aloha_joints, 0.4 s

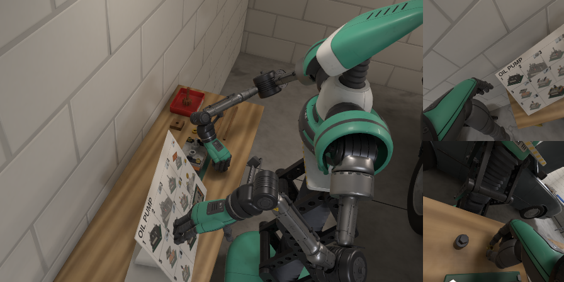R joints 41 29 -61 87 84 -94 -100, 340 -74 15, 0 0 -100, -84 55 0, 2, tips 15 35 124, 16 59 125, 7 44 74, -10 40 66, -21 39 59. L joints 2 57 41 118 66 -101 4, 373 466 342, 0 0 -100, -100 0 0, 96, tips 15 12 123, 21 -106 124, 4 -106 125, -13 -107 122, -28 -104 102. Torso joints 370. Base. Camera 390 1023 1132, 0 -74 -67, -99 -9 11
[0.028, 0.986, 0.717, 2.054, 1.154, -1.766, 0.067, 1.00, 0.015, 0.012, 0.123, 0.021, -0.106, 0.124, 0.004, -0.106, 0.125, -0.013, -0.107, 0.122, -0.028, -0.104, 0.102, 0.714, 0.513, -1.058, 1.514, 1.472, -1.635, -1.739, 0.02, 0.015, 0.035, 0.124, 0.016, 0.059, 0.125, 0.007, 0.044, 0.074, -0.010, 0.040, 0.066, -0.021, 0.039, 0.059, 0.370, 0.000, 0.000, 0.000]

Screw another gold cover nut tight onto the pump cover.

[0.029, 0.986, 0.717, 2.054, 1.154, -1.766, 0.067, 1.00, 0.015, 0.012, 0.123, 0.021, -0.106, 0.124, 0.004, -0.106, 0.125, -0.013, -0.107, 0.122, -0.028, -0.104, 0.102, 0.719, 0.519, -1.051, 1.534, 1.480, -1.646, -1.723, 0.00, 0.017, 0.052, 0.118, 0.019, 0.044, 0.120, 0.007, 0.044, 0.069, -0.010, 0.040, 0.061, -0.020, 0.039, 0.056, 0.370, 0.000, 0.000, 0.000]
